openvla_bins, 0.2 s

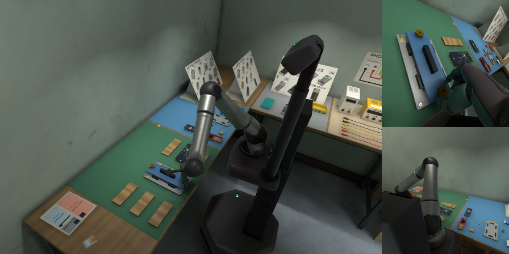R -35 264 1215, -5 79 61, -20 -61 77, 22, tips 14 21 124, 15 72 125, 7 43 74, -10 41 66, -22 39 59. Base. Camera 1012, 5 -78 -62

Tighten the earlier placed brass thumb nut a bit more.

129 122 123 128 128 128 58 128 128 128 128 128 128 128 128 128 128 128 128 128 128 128 128 128 128
